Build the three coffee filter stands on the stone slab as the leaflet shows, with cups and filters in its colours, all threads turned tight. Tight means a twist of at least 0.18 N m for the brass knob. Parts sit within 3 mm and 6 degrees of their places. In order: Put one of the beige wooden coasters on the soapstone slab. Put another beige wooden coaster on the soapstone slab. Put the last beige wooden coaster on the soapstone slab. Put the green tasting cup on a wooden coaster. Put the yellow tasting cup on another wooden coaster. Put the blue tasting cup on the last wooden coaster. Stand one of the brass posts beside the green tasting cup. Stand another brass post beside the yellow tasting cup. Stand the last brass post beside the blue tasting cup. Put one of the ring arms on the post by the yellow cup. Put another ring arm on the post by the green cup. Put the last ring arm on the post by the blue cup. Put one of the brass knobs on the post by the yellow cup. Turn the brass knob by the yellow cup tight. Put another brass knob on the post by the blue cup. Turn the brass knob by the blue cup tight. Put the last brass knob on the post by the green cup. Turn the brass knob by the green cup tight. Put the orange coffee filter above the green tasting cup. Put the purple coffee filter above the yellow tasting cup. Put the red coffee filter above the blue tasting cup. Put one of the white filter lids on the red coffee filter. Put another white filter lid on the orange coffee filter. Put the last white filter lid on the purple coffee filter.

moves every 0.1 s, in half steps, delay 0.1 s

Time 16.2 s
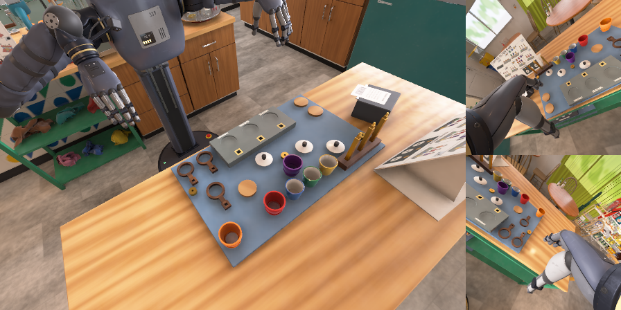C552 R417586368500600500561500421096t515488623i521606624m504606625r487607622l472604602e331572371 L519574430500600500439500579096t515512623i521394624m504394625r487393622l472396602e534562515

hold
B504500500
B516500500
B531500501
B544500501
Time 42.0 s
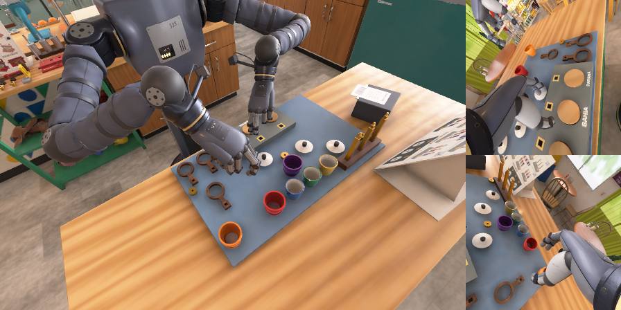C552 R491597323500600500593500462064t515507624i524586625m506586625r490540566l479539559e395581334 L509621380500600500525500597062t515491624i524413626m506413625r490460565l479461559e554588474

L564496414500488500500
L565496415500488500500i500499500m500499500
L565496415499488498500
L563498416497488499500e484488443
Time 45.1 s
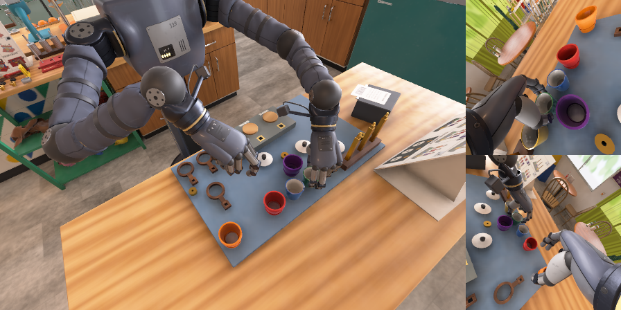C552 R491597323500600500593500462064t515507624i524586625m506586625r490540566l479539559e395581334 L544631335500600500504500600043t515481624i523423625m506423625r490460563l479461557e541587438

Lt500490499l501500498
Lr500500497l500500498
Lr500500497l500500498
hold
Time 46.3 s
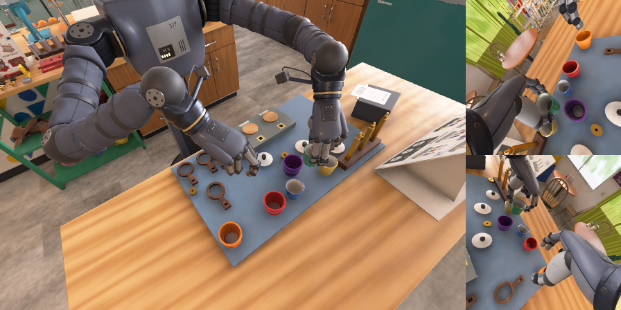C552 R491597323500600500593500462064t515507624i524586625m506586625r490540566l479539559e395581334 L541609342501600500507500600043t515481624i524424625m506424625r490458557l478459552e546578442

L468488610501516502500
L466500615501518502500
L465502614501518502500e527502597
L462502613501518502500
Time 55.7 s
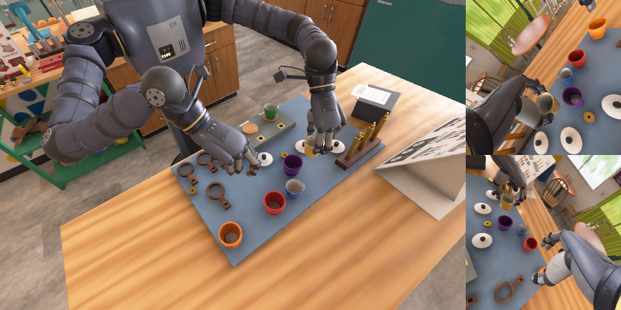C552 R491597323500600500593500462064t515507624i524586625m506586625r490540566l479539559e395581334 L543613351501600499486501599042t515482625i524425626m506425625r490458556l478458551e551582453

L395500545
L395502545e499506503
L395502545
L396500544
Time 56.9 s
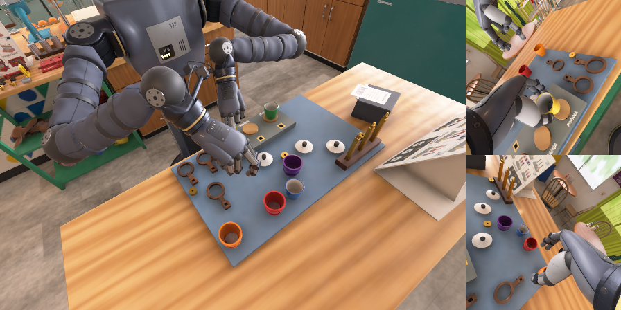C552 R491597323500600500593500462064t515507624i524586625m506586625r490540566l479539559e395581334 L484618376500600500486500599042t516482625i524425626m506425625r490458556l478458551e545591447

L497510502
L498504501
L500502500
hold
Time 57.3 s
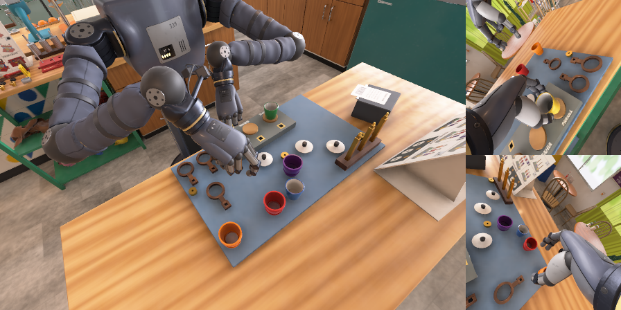C552 R491597323500600500593500462064t515507624i524586625m506586625r490540566l479539559e395581334 L483620377500600500486500599042t516482625i524425626m506425625r490458556l478458551e544592447

Lt500488498i499507499r500499499
L500498500
hold
hold
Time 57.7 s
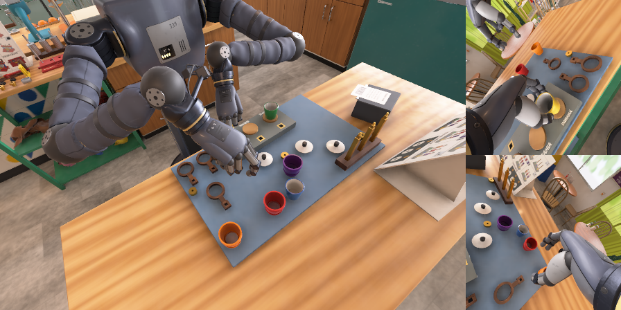C552 R491597323500600500593500462064t515507624i524586625m506586625r490540566l479539559e395581334 L483621377500600500486500599042t515482625i524425626m506425625r490457556l478458551e544593447

hold
L500508500
L501516502
L501514502
L501508502
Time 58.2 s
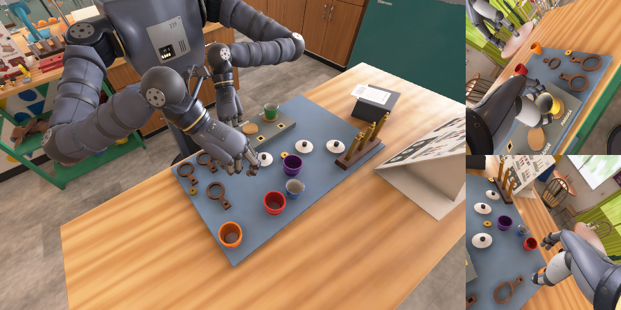C552 R491597323500600500593500462064t515507624i524586625m506586625r490540566l479539559e395581334 L483622377500600500486500599042t515482625i524425626m506425625r490457556l478458550e544593447

hold
hold
L500500500
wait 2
Lt500494499i499503499m500503499
Lt501500500i500501500m500501500
Lt500501500i500498500m500498500
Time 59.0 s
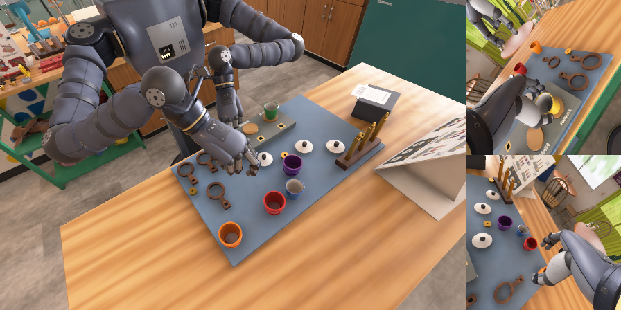C552 R491597323500600500593500462064t515507624i524586625m506586625r490540566l479539559e395581334 L483623377500600500486500599043t515482625i524424625m506425625r490457556l478458551e544594448

Lt500502500i500497500m500497500
Lt500503500i500496500m500496500
Lt500508500i500493500m500492500r500501502l500501501
Lt500509500i500492500m500492500r500502506l501502505
Lr500501504l500501504
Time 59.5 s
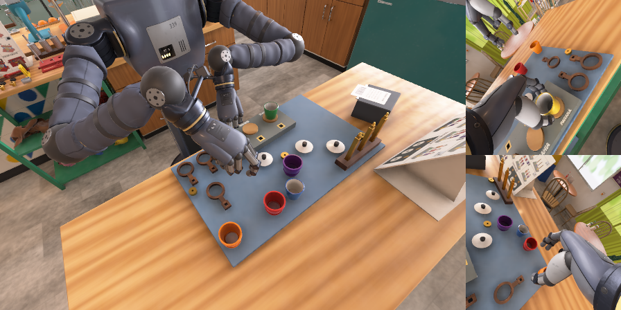C552 R491597323500600500593500462064t515507624i524586625m506586625r490540566l479539559e395581334 L483623377500600500486500599052t515486625i524420625m506420625r490457556l478458551e544594448

Lr500503504l501502504
Lt500501500r500501505l500501504
Ll501501504
Ll500499503
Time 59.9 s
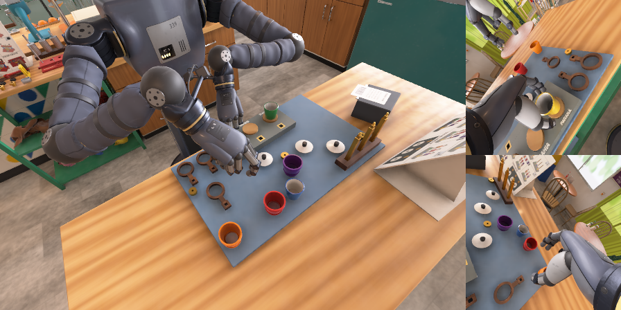C552 R491597323500600500593500462064t515507624i524586625m506586625r490540566l479539559e395581334 L483623377500600500486500599064t515493625i524414625m506414625r490461562l478461556e544594448

L500486500r500500502l501500502
L503464501r500500501
L525444500t500496500i500505500m500505500
L560436501
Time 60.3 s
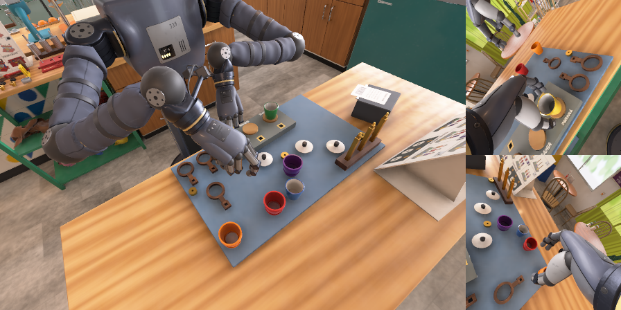C552 R491597323500600500593500462064t515507624i524586625m506586625r490540566l479539559e395581334 L483620377500600500486500599064t515493625i524414625m506414625r490460566l479461560e544592447

R512506500 L591440502i500505500m500505500
R531516503 L607452502t500497500i500503500m500503500
R556530505 L613462501t500497500e536464572
R577544503 L616468502t500497500
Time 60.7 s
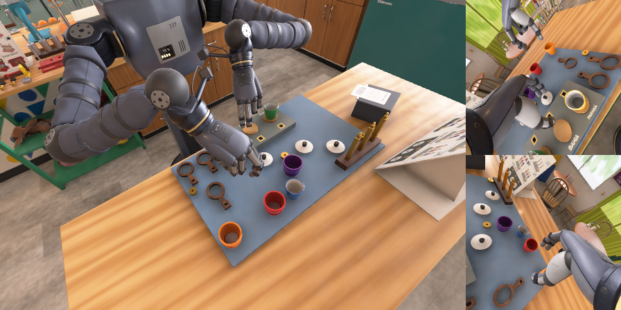C552 R494599323500600500593500463064t515507624i524586625m506586625r490540566l479539559e398582335 L500607377500600500487500599055t515489625i524419625m506420625r490460566l479461560e551584457

R592552504 L617470501t500497500i500502500m500502500
R595556506 L616474502i500501500m500501500
R592554506 L616474502t500496500i500502500m500502500l500500499
R583554504e568502528 L616476502t500500499i500499500m500499500l500499500
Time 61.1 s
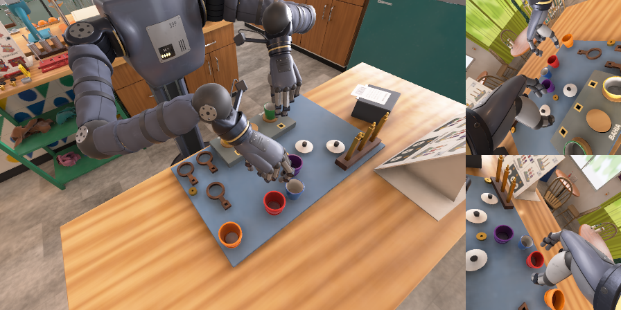C552 R512609325500600500593500463064t515507624i524586625m506586625r490540566l479539559e414584339 L526601378500600500487500599050t515486625i524421625m506422625r490460566l479461560e556578471

R565548502 L611480502t500501500l500499500
R548540500 L606484500i500499500l500500501
R531530501 L590488500
R516522500499502498500 L569494500
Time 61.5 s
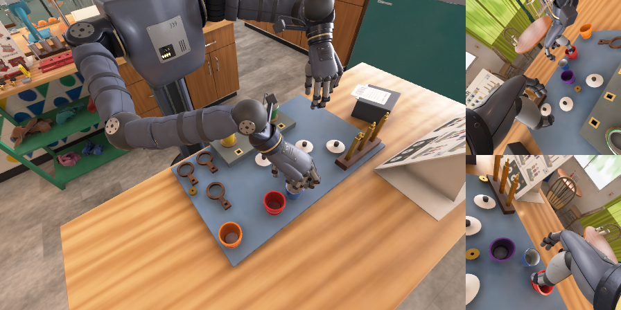C552 R527620326499600500593501463064t515507624i524586625m506586625r490540566l479539559e427585345 L550596378500600500487500599050t515486625i524421625m506421625r490460566l479460560e558576477

R506512499 L547502501
R502506499 L528506500
L512506500
hold
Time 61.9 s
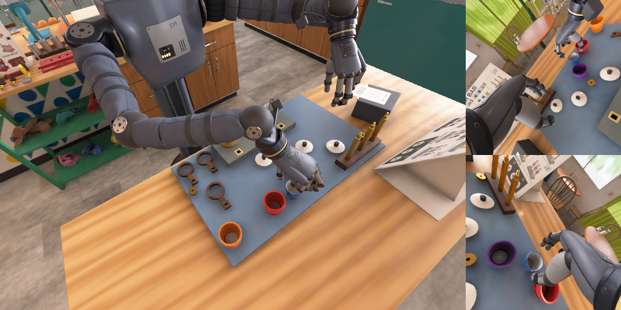C552 R530623325500600500592500462064t515507624i524586625m506586625r490540566l479539559e429586347 L562596378500600500487500599051t515486625i524421625m506421625r490460566l479461560e558575478

L500502500
hold
hold
hold
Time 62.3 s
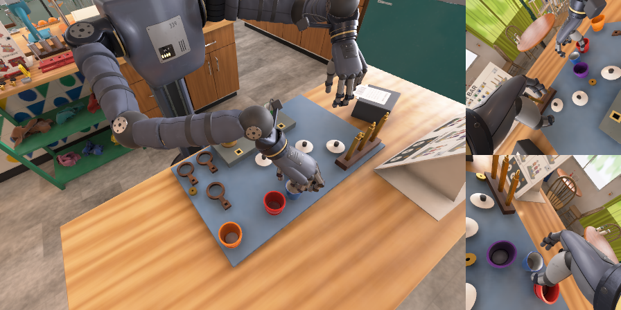C552 R530623325500600500592500462064t515507624i524586625m506586625r490540566l479539559e429586347 L562597378500600500486500599051t515486625i524421625m506421625r490460566l479461560e558575478

R498516501
R498532501
R500536500
R502526499t500504500i500496500m500496500
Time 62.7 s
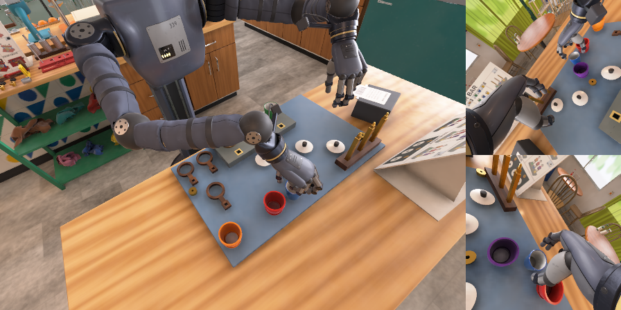C552 R530628325500600500592500462064t515507624i524586625m506586625r490540566l479539559e428589348 L562597378500600500486500599051t515486625i524421625m506421625r490460566l479461560e558575478

R500518500t500512500i500488500m500488500
R498510501m500488500
Rt500501500i500498500m500499500
R500500500t500504499i499499499m500499499r500500499l500500499
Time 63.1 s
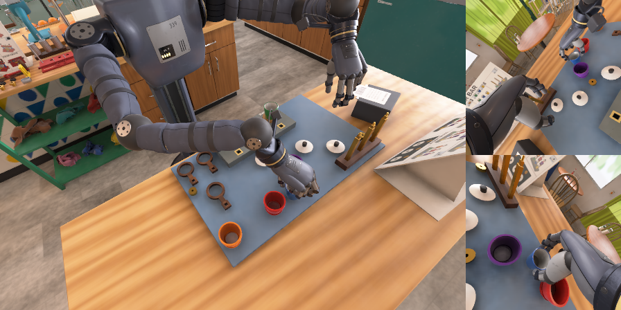C552 R530631326500600500592500462045t515516625i524576626m506576626r490540566l479539559e428590348 L562597378500600500486500599051t515486625i524421625m506421625r490460566l479461560e558575478

Rt501508499i499497499m500497499r500500497l501501498
Rt501512498i499494499m500493498l501501497
Ri500494500m500495499r500500497
Rt500510499i500493500m500494499r500500497l500500498
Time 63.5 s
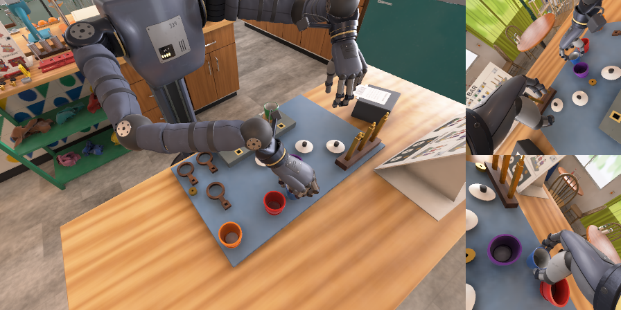C552 R530631325500600500592500462043t515518624i523576625m506576625r490540564l479540557e428590348 L562597378500600500486500599051t515486625i524421625m506421625r490460566l479461560e558575478

Rr500500497l500500498
Rr500500497l500500498
Rt501511498r500500497l500501498
hold
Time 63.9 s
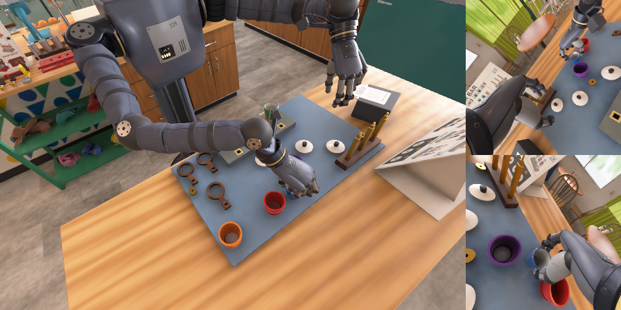C552 R530631325500600500592500462042t515518624i524575626m506575625r490540560l479540555e428590348 L562597378500600500486500599051t515486625i524421625m506421625r490460566l479461560e558575478

Rr500501497l500501498
Lt500502500i499496501m500505498
Lt500510501i497487501m499518489
Ri499494499r499501499l500501498 Lt500517500i495483500m499530471
Lt501518499i495480498m500529458
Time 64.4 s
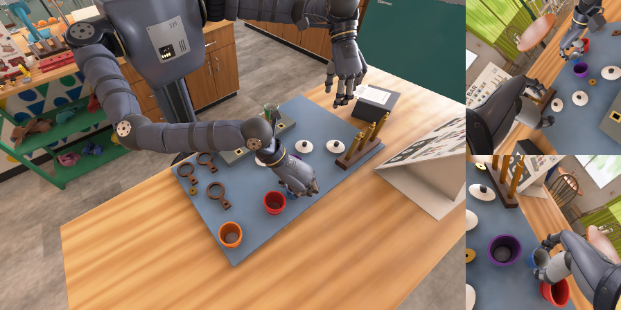C552 R530631326500600500592500462042t515518624i524575626m506575625r490541557l478541552e428590348 L562597378500600500486500599053t515489625i523415626m506428622r490460566l479461560e558575478

Lt501513499i494487498m501515464
Rr500502499 Lt500510498i496492498m501506479
Lt500507499m500501492
Lm500501497
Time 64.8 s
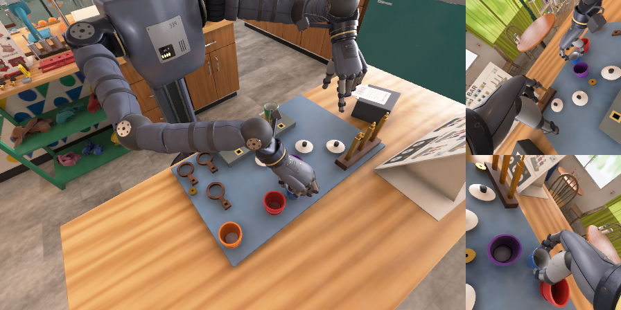C552 R530631326500600500592500462042t515518624i524575626m506575625r490542556l478542551e428590348 L562597378500600500486500599068t515508624i516396624m506455578r490460566l479461560e558575478

R500496500 L502500499t500493501i500504501m500500498
R498474501 L516500496500494500500t500489501i500512501
R497448504 L529498491500488500500t500486501i500512501
R494420515 L535498489500486500500t500488500i500509500
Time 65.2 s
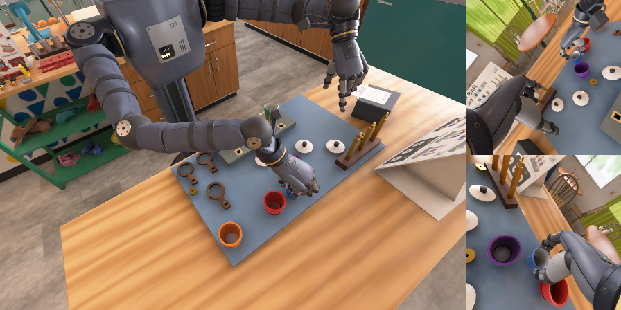C552 R530629326500600500592500462042t515518624i524575626m506575625r490543556l478542550e428589348 L564597378500600500485500599062t515505624i515401626m506456574r490460566l479461560e558575477

R486408533 L538500490500486500500t500488500i500510500
R473432563e476484481 L538500490499486498500t500487500i500511500
R461472593e466508485 L538498490499486498500t500487500i500510500
R455494608e467522491 L540498489500486500500t500489500i500510500e499488487
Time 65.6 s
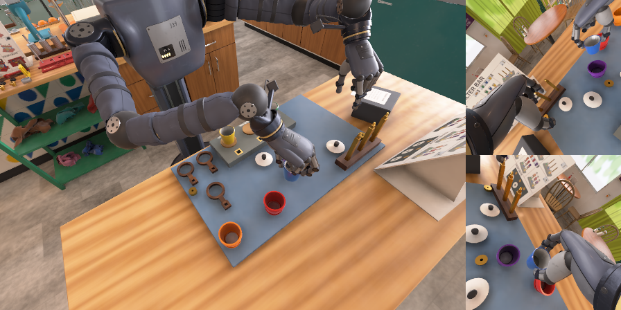C552 R527613333501600499592499462042t515518624i524575626m506575625r490543556l478542550e426584344 L572597376500600500474500597039t515490625i515415626m506456574r490460566l479461560e557575474

R453500609 L539498487500486500500t500491500i500512500
R454502610 L539500487499486498500t500492500i500512500
R452502611501498502500 L538500490499486498500t500499499i500504499l500500499
R454504610 L538500490500486500500t500493498i500508498m500500498r500499498l500500498
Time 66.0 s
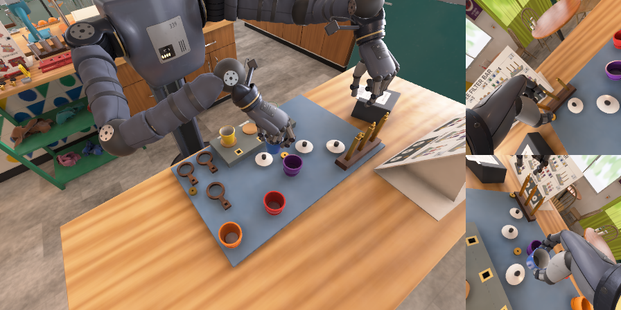C552 R516612356501600499592499462042t515518624i524575626m506575625r490543556l478542550e420589343 L581597373500600500464500593020t515478625i515429626m506456574r490460566l479461560e557573471

R455506608 L538500490500486500500t500501500i500502500m500500501r500500501l501500500
R458512601e512516514 L540502489499484498500t500497500i500506500m500500499r501500500l501500500
R465518589 L540504489499484498500t500494499i500507498m500500498r500500498l500499498
R473526566 L537506488500486500500t500500501i499500500m500500501r500500501l500500501
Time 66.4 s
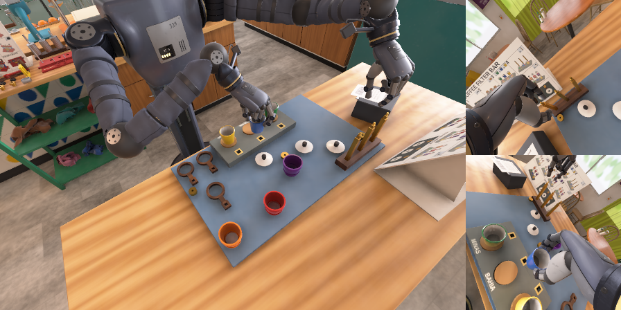C552 R507613379501600499593499462042t515518624i524575626m506575625r490543556l478542550e421594346 L589597371500600500454500589015t515475624i516434625m506457574r490460566l479461559e557572466

R482530542 L535506489502488499500t500501501i500496501r500500501l500500501
R490526524 L529508491501490497500m500500502r500500502
R494520510 L523512492499490498500i500498500
R497512504 L516512496
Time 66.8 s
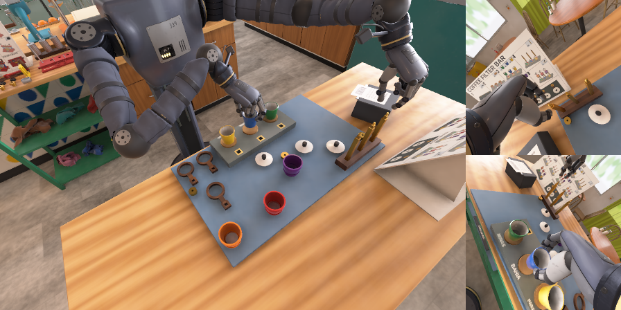C552 R502619389501600499593499462042t515518624i524575626m506575625r490543556l478542550e422598348 L597598369500600500446500584014t515474625i516433626m506457574r490460566l479461560e556571461

L510510497500496500500
L504506500
R500500500
L500500500
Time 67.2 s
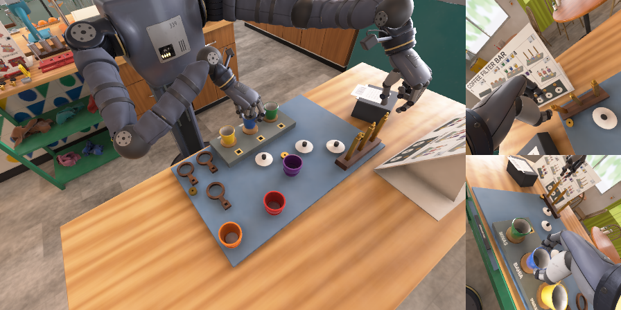C552 R502620390500600500593500462042t515518624i524575626m506575625r490543556l478542550e421599349 L600601368500600500443500582015t515474625i515433625m506457574r490460566l479461560e555571459

hold
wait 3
R500508500
R499516498
R499514498
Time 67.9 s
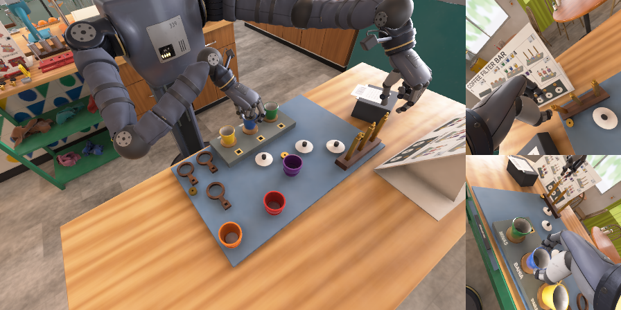C552 R502622390500600500593500462042t515518624i524575626m506575625r490543556l478542550e421600349 L600601368500600500443500582015t515474625i515433625m506457574r490460566l479461560e555571459

R500508500
R500504500
hold
hold
Rt501505500i500497500m500498500 L500522500
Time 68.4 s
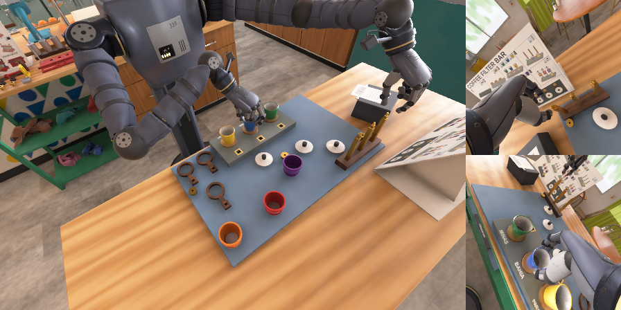C552 R502623390500600500593500463042t515518624i524575626m506575625r490543556l478542550e420600349 L600601368500600500443500582015t515474625i515433625m506457574r490460566l479461560e555571459

Rt499500500i500499500m500499500 L498544501500498500500
Rt500499500i500502500m500501500 L500550500
R500496500i500501500 L500542500t500494500i500503501
R499476498t500499500i500502500m500502500 L500530500
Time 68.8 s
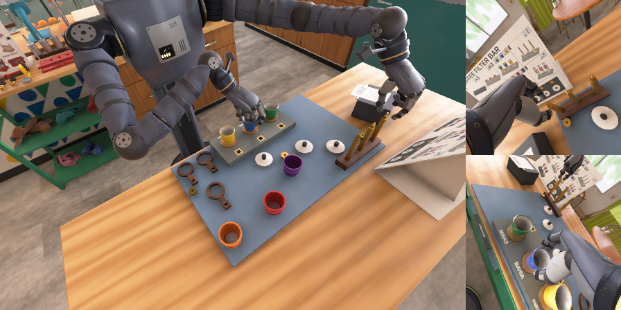C552 R502623390500600500593500462045t514516624i524576626m506575625r490543556l478542550e420600349 L600608368500600500442500582015t515474625i515433625m506457574r490460566l479461560e555575460

R495452491t500498500i500503500m500503500 L498516501t500494500i500505500
R478438464t500488500i500512500m500511500r500498504l500499503 Lt500494500i501507500
R460438433t501487500i500513500m500512500r500499504 Lt500495500i501507500
R448452412t500491500i500509500m500510500r500498507l501498506e427466456 L499498498t500495500i501506500
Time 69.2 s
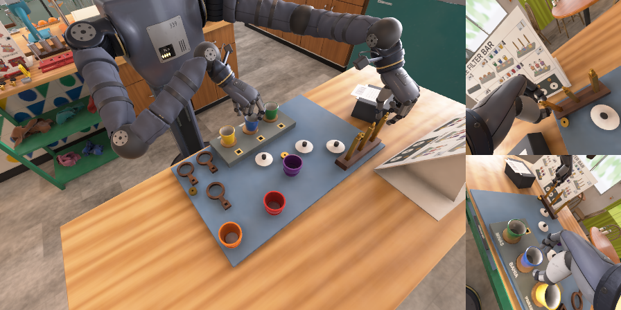C552 R499613384500600499593499462059t515510624i524584626m506583625r490542558l478541552e416595344 L600613368500600500442500582004t515466625i516439626m506457574r490460566l479461560e554577461

R444466403t500497500l500499503 Lt500498499i500503499
R442474400r500500504 Lt500495498i500506498m500500499r500500499l500500499
R442480400r500500502l500500502 Lt501490496i501510496m500500497r500500497l500500497
R442484400r500500502 Lt501487496i502512496l501500497
